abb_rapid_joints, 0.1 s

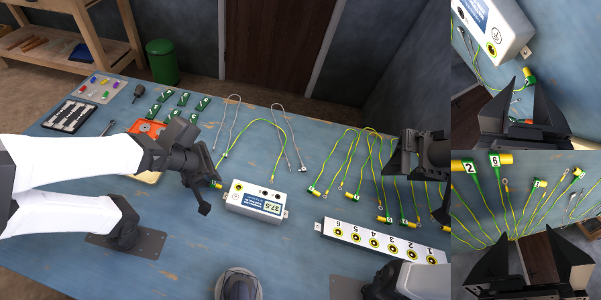R joints -20 -11 119 51 64 -23, 332 -338 113, 46 29 -84, -19 95 23, 75. L joints 31 -27 155 15 84 61, 251 122 31, 46 -39 -80, -34 76 -56, 39. Camera -69 17 607, 60 13 -79, 23 -97 1
T_ROB_R: MoveAbsJ [-20.1,-11.1,118.7,51.2,64.5,-23.0], vmax, fine, tool0;
T_ROB_R: g_MoveTo 75.0;
T_ROB_L: MoveAbsJ [30.9,-27.2,155.3,15.3,84.5,61.5], vmax, fine, tool0;
T_ROB_L: g_MoveTo 39.0;

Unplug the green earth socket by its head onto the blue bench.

T_ROB_L: MoveAbsJ [30.9,-27.3,155.3,16.2,84.5,61.5], vmax, fine, tool0;
